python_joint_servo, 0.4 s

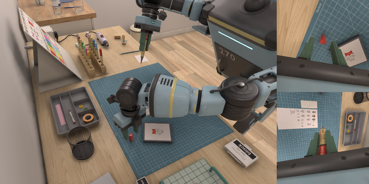R joints 128 55 -76 123 94 -83 143, 475 -186 265, 32 27 -91, 90 23 38, 15. L joints 113 2 -89 45 -96 85 -31, 646 46 52, 0 1 -100, -96 -27 0, 40. Torso joints 360. Base. Camera 829 465 652, -34 -68 -65, -90 44 1
right.servo_j([2.237, 0.968, -1.319, 2.146, 1.633, -1.453, 2.490])
right.gripper.move(0.015)
left.servo_j([1.971, 0.031, -1.555, 0.783, -1.676, 1.492, -0.543])
left.gripper.move(0.040)
torso.move(0.360)
base.move(0.000, 0.000, 0.000)

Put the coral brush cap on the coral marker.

right.gripper.move(0.000)
left.servo_j([1.936, 0.015, -1.568, 0.748, -1.689, 1.454, -0.621])
